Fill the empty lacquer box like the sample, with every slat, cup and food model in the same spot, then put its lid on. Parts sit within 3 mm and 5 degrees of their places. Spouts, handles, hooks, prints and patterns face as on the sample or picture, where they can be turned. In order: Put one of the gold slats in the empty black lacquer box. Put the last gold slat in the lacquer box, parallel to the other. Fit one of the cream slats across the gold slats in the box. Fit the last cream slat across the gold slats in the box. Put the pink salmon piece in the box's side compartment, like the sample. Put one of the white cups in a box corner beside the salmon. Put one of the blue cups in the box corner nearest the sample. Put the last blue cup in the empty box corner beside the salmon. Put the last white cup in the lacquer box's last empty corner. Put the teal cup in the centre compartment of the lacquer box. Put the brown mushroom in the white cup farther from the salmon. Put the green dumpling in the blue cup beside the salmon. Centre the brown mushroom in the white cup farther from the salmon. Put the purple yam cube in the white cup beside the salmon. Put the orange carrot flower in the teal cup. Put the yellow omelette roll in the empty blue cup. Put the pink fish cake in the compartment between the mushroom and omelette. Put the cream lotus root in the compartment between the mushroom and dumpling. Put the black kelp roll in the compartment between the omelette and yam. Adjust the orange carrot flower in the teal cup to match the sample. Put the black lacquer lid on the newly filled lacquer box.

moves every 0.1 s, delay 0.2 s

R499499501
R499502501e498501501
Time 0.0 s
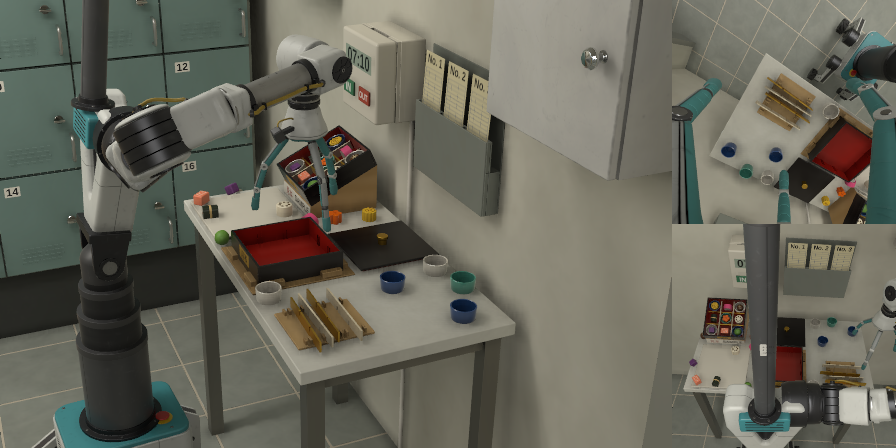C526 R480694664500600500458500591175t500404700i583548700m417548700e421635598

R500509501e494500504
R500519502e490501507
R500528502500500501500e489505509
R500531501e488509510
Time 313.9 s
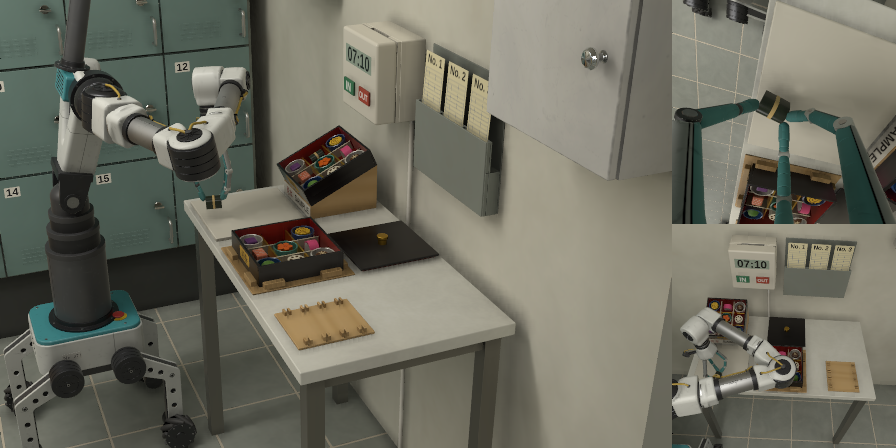C526 R423750809506599487599495511028t500457700i508505700m492505699e417692732

R515491479505541498500
R515493479505541498500
R515494479505541498500
R514495479505541499500
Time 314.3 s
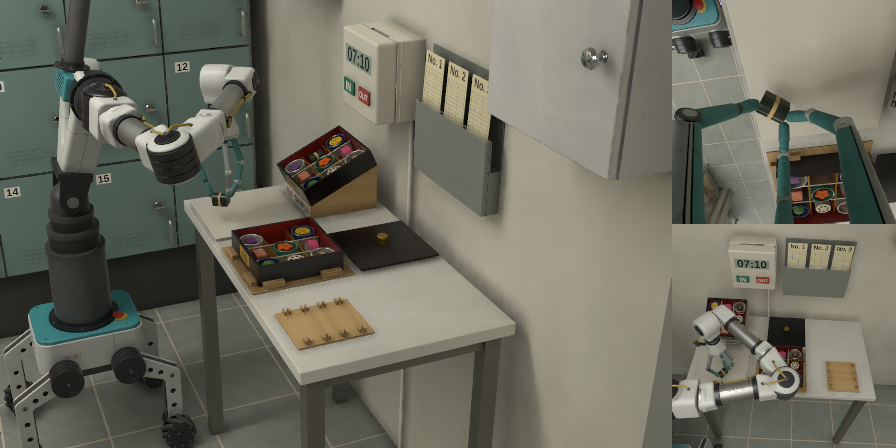C526 R428747803504600491594494468028t500457700i508505700m492505699e407691725

R514495478504541499500
R515495479504541500500
R515495479504541500500
R515495479504541501500
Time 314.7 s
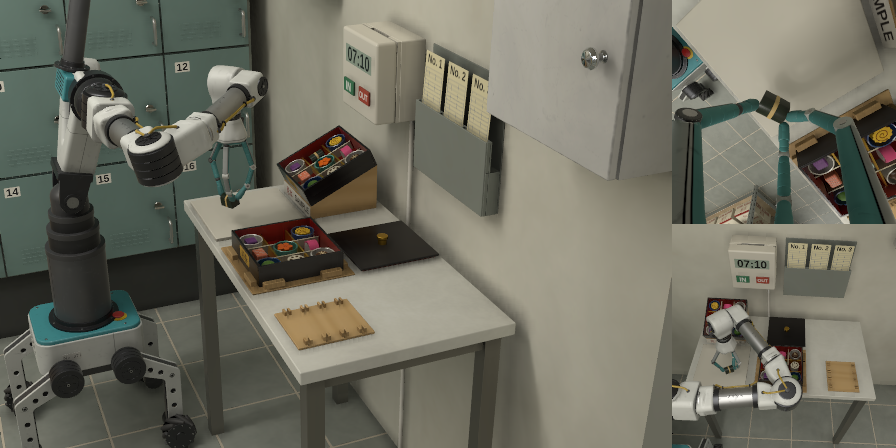C526 R434746795501600496566496425028t500457700i508505700m492505699e397689719

R515496478503541501500
R515496478503541501500
R515496479503541502500e484501492
R515495478503541502500
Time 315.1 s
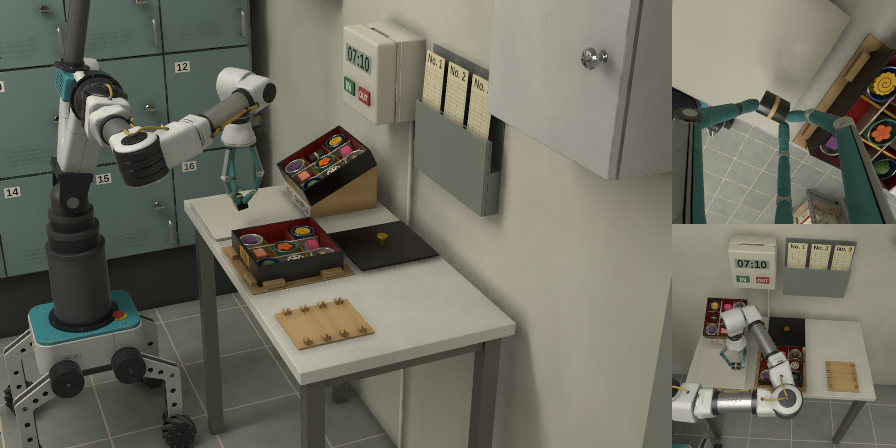C526 R439745788499600500526500404028t500457700i508505700m492505699e390688716

R515495479503540503500
R515496478502540503500
R514496479502541504500
R514497479501541504500
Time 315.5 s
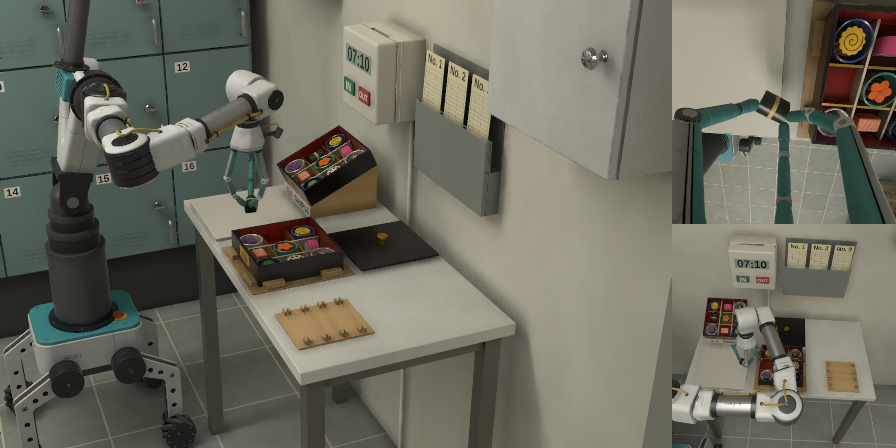C526 R444744781496600505482504402028t500457700i508505700m492505699e386688714

R515497478501541505500
R515497478501541505500
R515498478501541506500
R515499478501540506500
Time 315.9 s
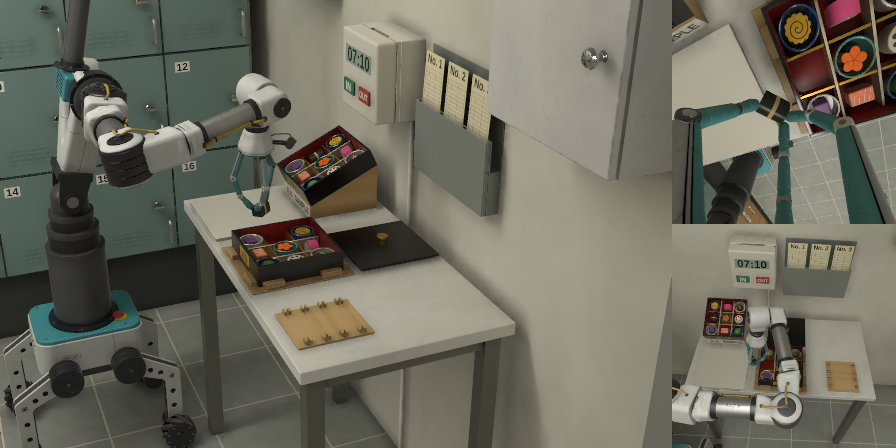C526 R448743775494600508445503417028t500457700i508505700m492505699e385688714

R517502476500537506500
R518507475500533505500e501503500
R513512481500523503500
R507514489
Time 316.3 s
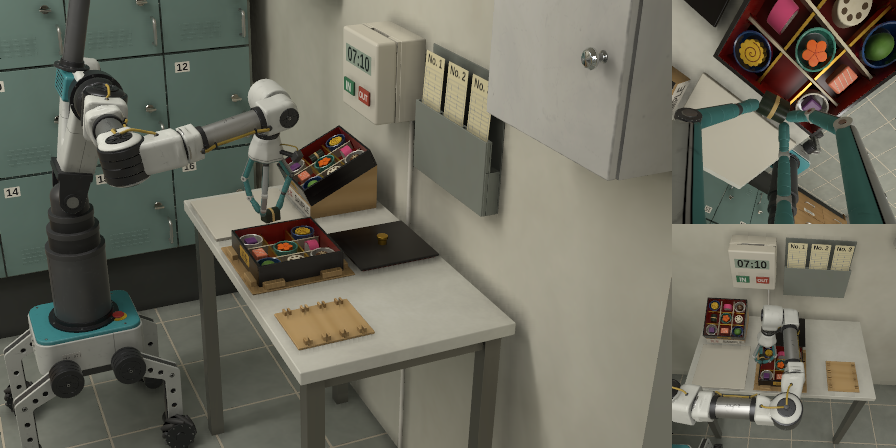C526 R454744767491599513412498452028t500457700i508505700m492505699e384688713

R502511496
R500506499499502500500
hold
hold
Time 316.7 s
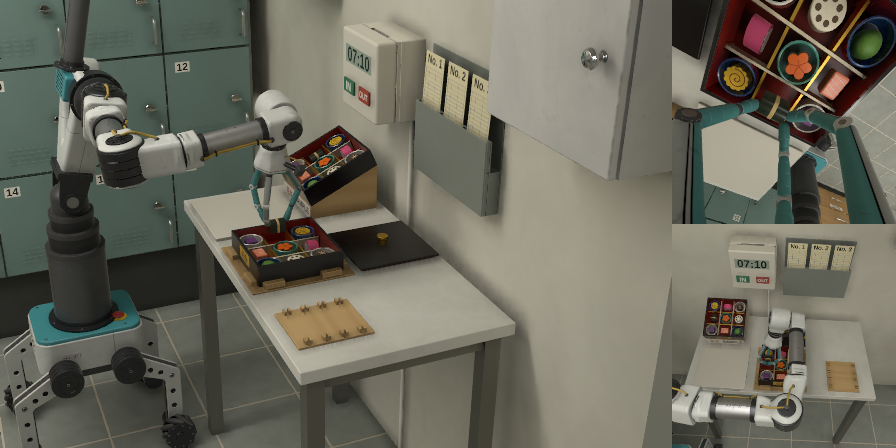C526 R456748764491599514408497462028t500457700i508505700m492505699e383688713

R499498501500500500500
hold
R499499501
R499503501502500501500
R499508501503500501500
R499515501504500502500
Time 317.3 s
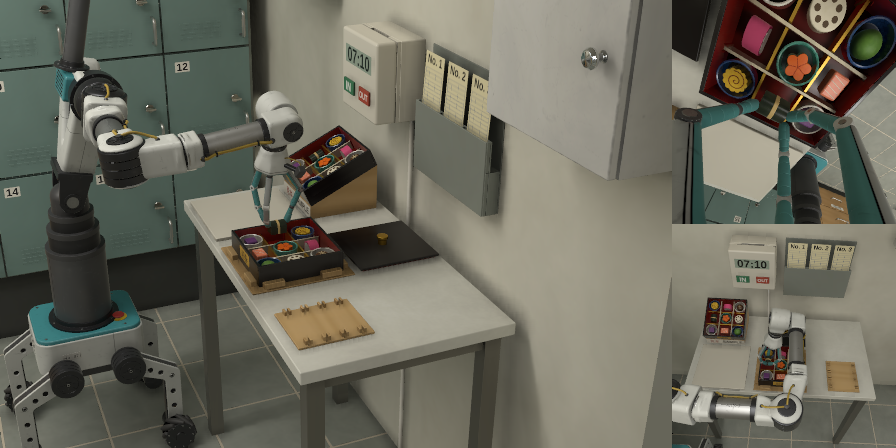C526 R456748764491599514407497462028t500457700i508505700m492505699e384688713

R498519500504500502500
R498519500
R498517500
R499512501
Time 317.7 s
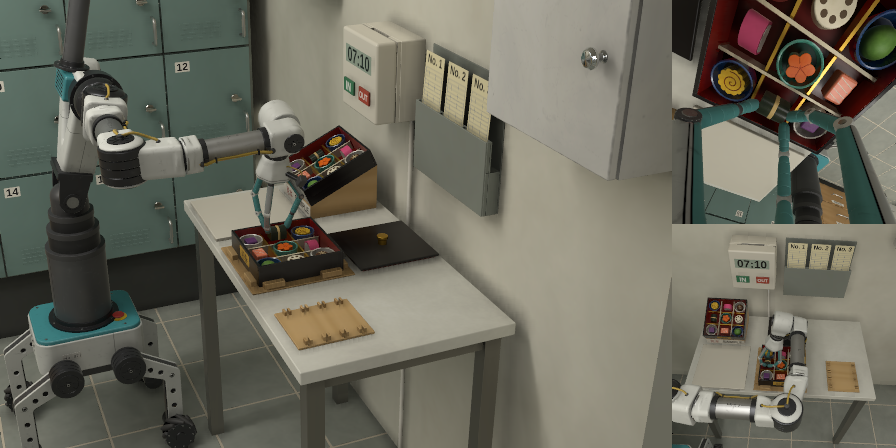C526 R456753765489598518408496462028t500457700i508505700m492505699e383688713

R499508501
hold
hold
hold
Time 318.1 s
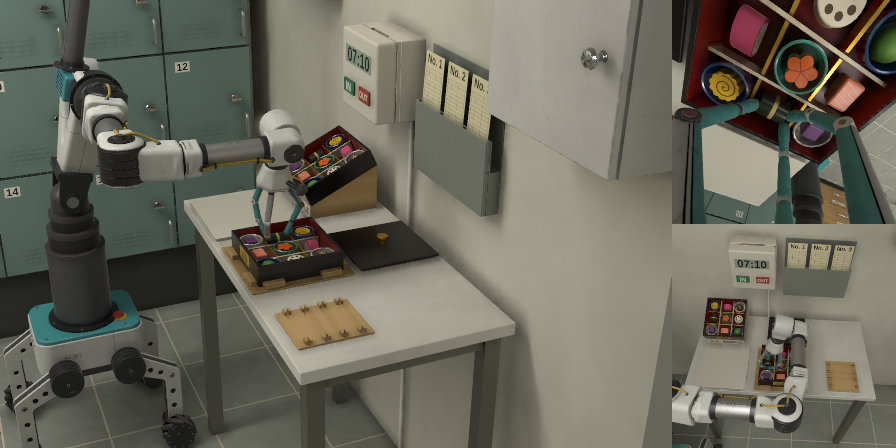C526 R456758765489598518408496462028t500457700i508505700m492505699e383688713

hold
Rt500494500i503502500m497502500
Rt500493500i504502500m496502500
Rt500492500
Rt500492500i503502500m499501500
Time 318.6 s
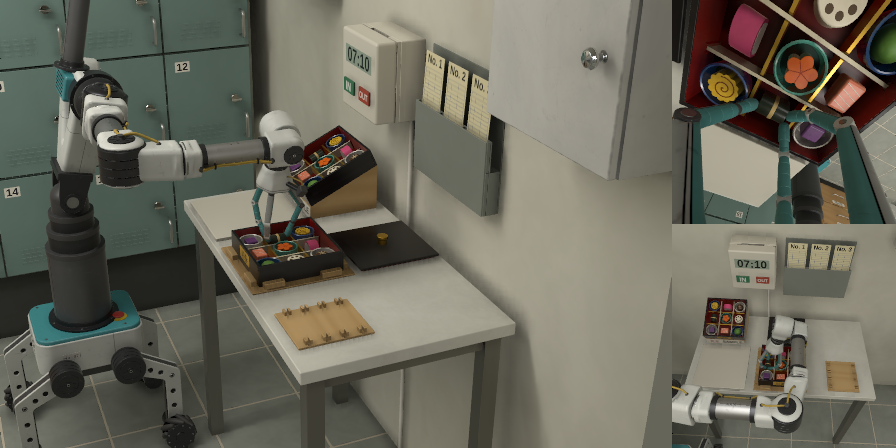C526 R456758765489598518408496462031t500454700i509505700m491505699e383688713

Ri503503501m501500500
R500500501i502504501
Ri499503501m501499500
Ri497503501
Ri496502501
Ri496502501
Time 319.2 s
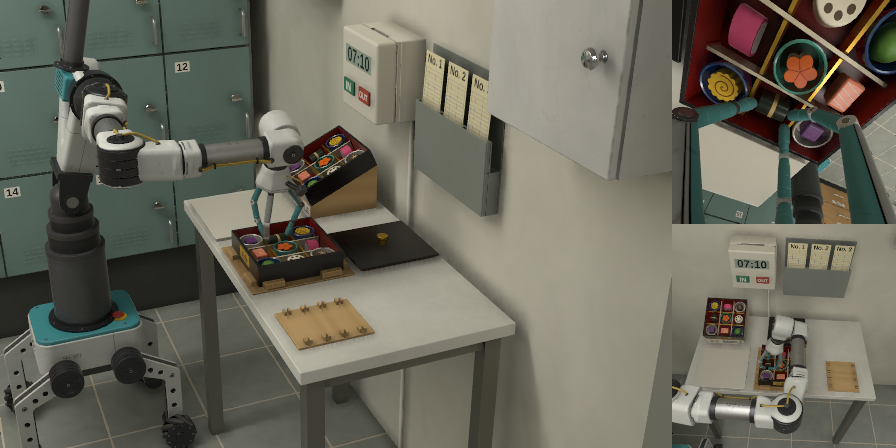C526 R456758765489598518408496462034t500453699i510506699m490506699e383688713

Ri498502501
Ri502502501
Ri505501500
Ri505499499
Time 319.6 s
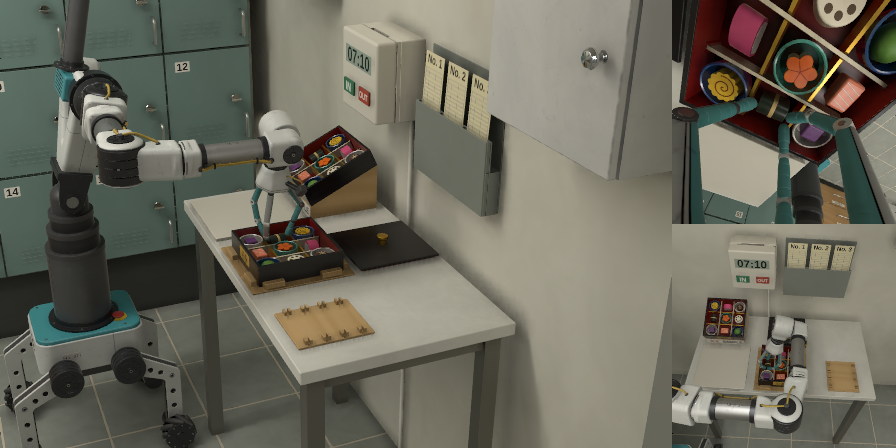C526 R456758765489598518408497462032t500453699i506506700m490506699e383688713

Rt500495501i504501500m501500500
Ri502502500
Rt500496500i499502500
Rt500496500i497502501
Ri495502501
Ri494503500
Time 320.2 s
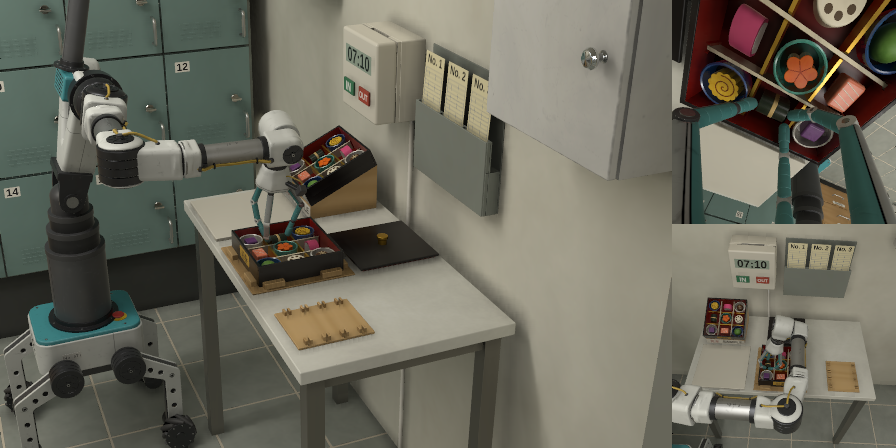C526 R456758765489598519407497462033t500453700i510506699m491506699e382688713

Rt500495500i497503500
Ri500503501
Ri505502501
Ri507501501
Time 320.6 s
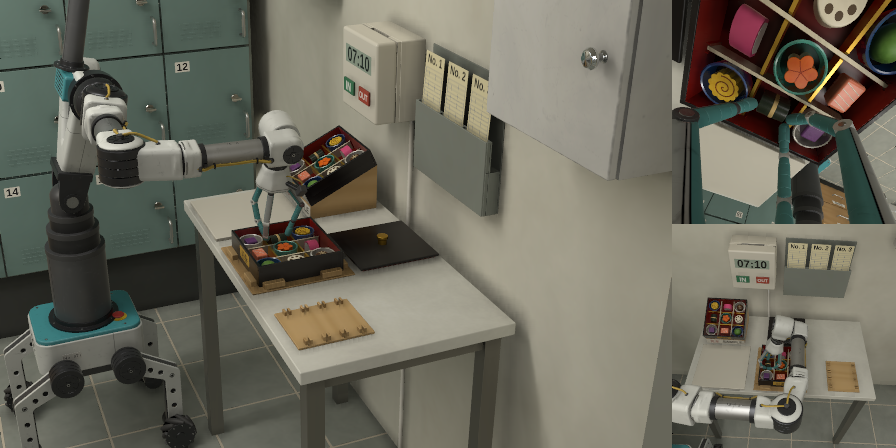C526 R456758765489598519408497462031t500453699i504507699m491506699e383688713

Ri508499501
Ri509499502
Rt500496501i507501502
Ri503503501
Rt500497501i498505501
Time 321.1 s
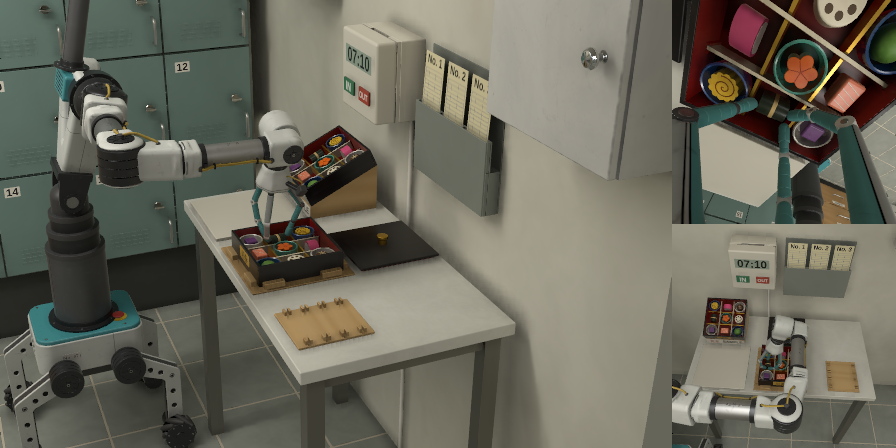C526 R456758765489598519407497462034t500453699i512505700m491506699e383688713

R499500500i495504500
R498500500498498499500t500495500i493503499
R498499499497496499500i493503499
R498499499496495498500t500495499
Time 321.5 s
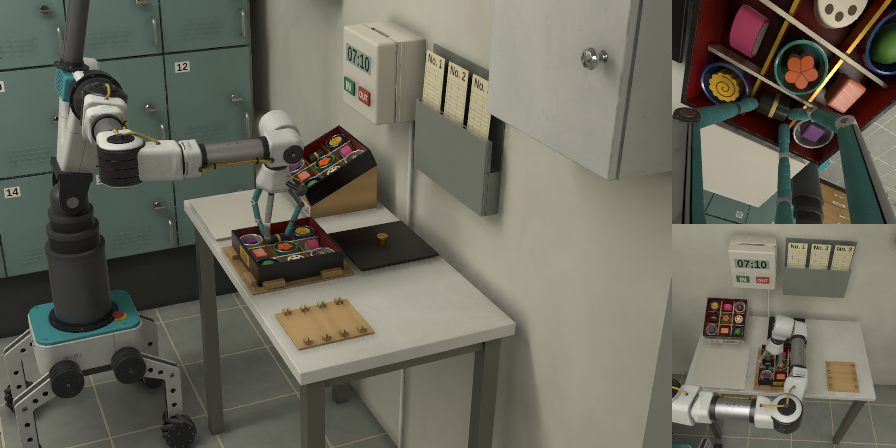C526 R456758765489598519408497462033t500454700i510506701m491506699e383688713

R498499500495494498500i499503500
R498499500t500497499i504503500
Rt500498500i506501501
Rt500500501i508501502
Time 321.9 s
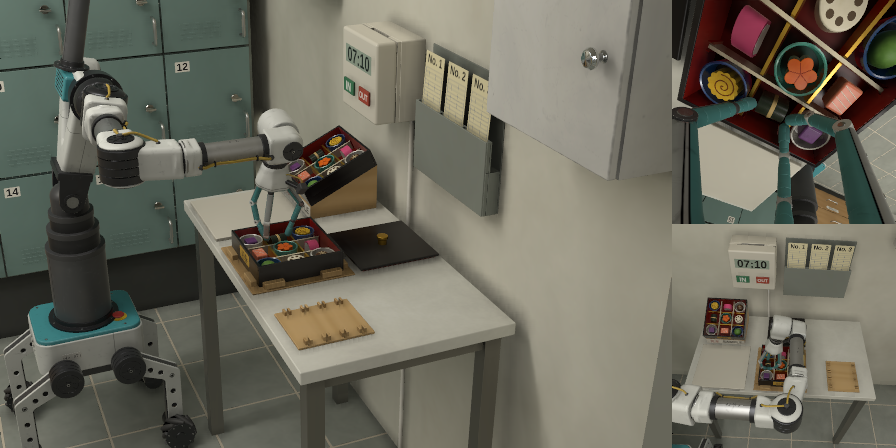C526 R456758764490599514410497457031t500452699i503506699m491506699e383688713

Rt500502501i509501502
Rt500502501i508501502
Rt500502501i505503502
Rt500501500i500504501
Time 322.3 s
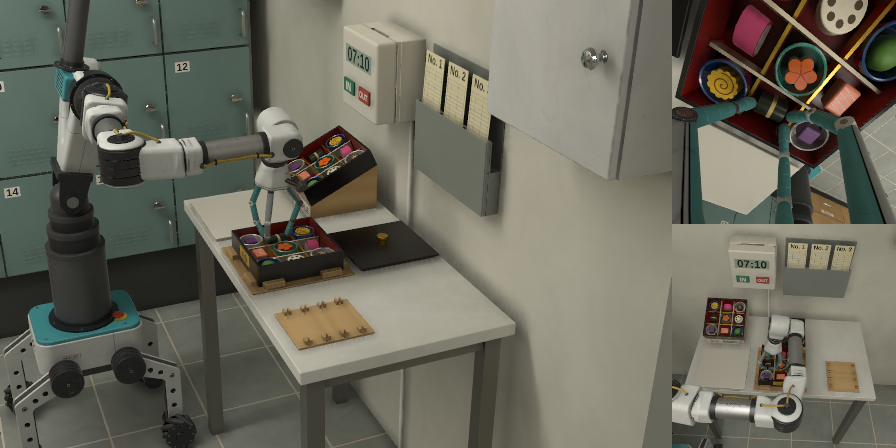C526 R456758764490599512410497456034t500452700i509505699m491506699e383688713

Rt500505499i499505500m502499500
Rt500508499i494502500
Rt500508499i494503500
Rt500508500m502498500
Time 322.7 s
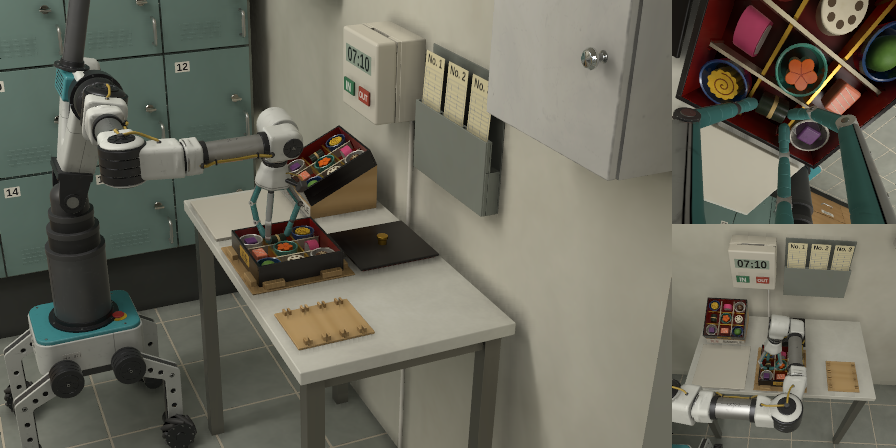C526 R456758764490599512410497456032t500455699i511506700m491506699e383688713

Rt500508499i497502500m503496500
Rt500508499m504495499
Rt500509499m504494498
Rt500508499m504493498
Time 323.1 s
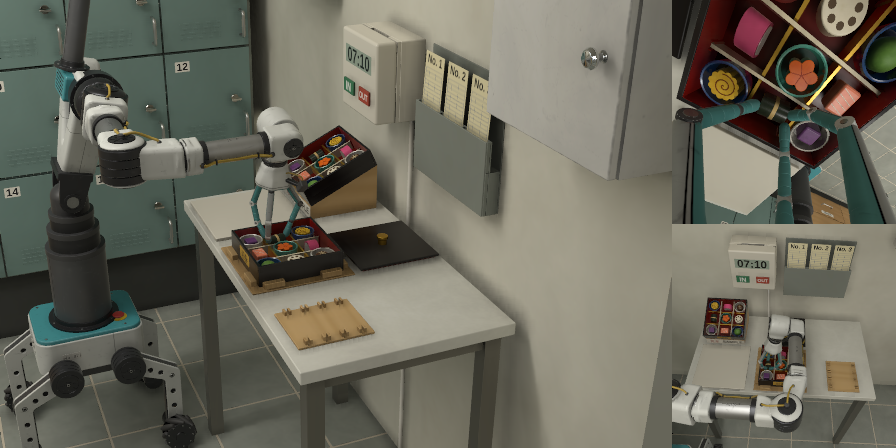C526 R456758764491599512410497456030t500458700i510506701m492506700e383688713

Rm503493498
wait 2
R498498500
R498497501
R498496501
R498496500
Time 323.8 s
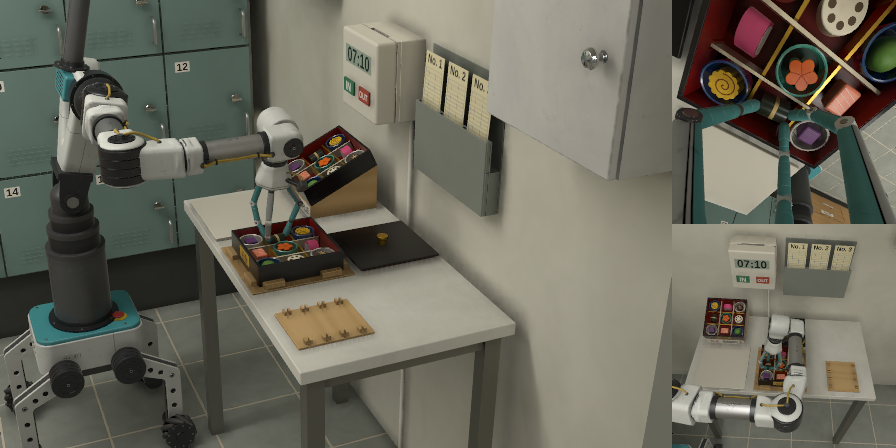C526 R456758764490599512410497456029t500458700i510506701m492505700e383688713

Rt500504500m502503499
R498497500t500505500m502506499
R498498501500503501500m501506500
R499498503499506502500t500504500
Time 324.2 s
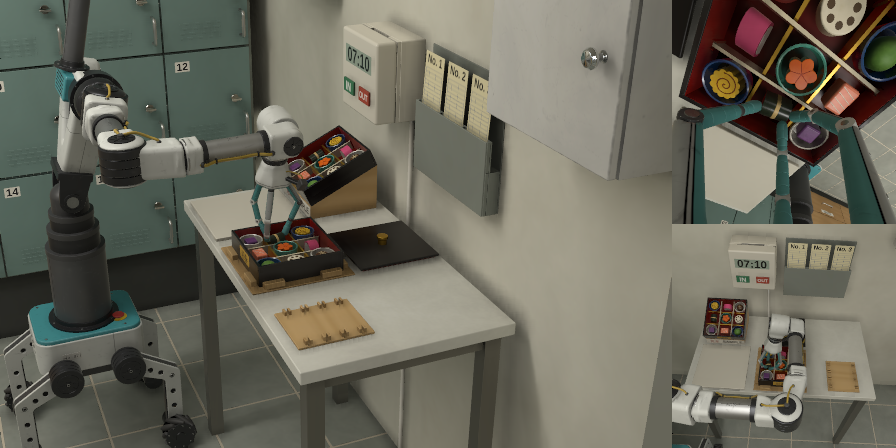C526 R456757764490599512410497456028t500460699i509510701m493503699e383688713

R500499504499509503500i498498499m499499500
R501499504499509503500t500504500m499498500
R500499503499507502500
hold
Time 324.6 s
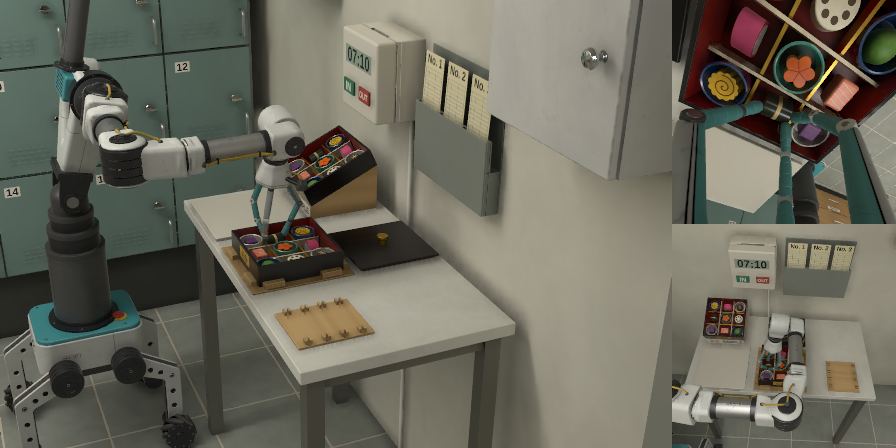C526 R456757764489599512407494463028t500462700i509512701m493506699e384688714

R499499502
R499500501
R499502501
R499503501
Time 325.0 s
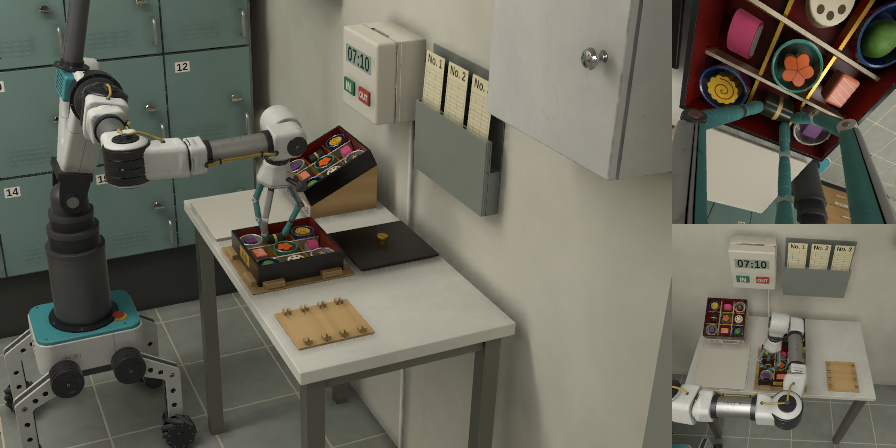C526 R456757765488599512406493466028t500463700i509512701m492505699e385688714

Rt500499499m501498500
Ri499498500m502497501
Rm502497501
Rt500502499m502497500
